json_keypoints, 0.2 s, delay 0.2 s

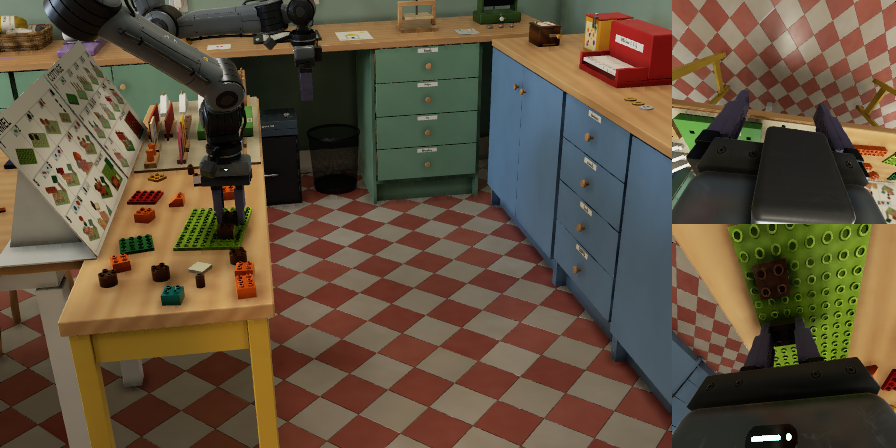R 307 -382 784, 0 0 -100, -99 11 0, 31. L 495 171 894, 0 0 -100, 0 -100 0, 94. Base. Camera 416 -1845 1389, 6 91 -40, 100 -9 -4
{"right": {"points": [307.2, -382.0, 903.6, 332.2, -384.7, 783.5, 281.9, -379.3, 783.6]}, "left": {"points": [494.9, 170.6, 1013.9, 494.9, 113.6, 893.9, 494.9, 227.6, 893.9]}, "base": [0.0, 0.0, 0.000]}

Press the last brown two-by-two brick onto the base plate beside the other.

{"right": {"points": [307.1, -381.8, 903.6, 339.9, -385.6, 783.6, 274.2, -378.4, 783.6]}, "left": {"points": [494.9, 170.8, 1013.7, 494.9, 113.8, 893.7, 494.9, 227.8, 893.7]}}
